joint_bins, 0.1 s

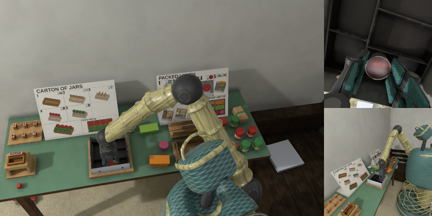R joints 146 -13 46 108 -24 -41 80, 536 221 829, 0 0 -100, -28 -96 0, 42. Torso joints 453. Camera -251 374 2204, 56 -31 -77, -45 -89 3

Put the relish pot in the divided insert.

128 128 128 128 128 128 128 119 128
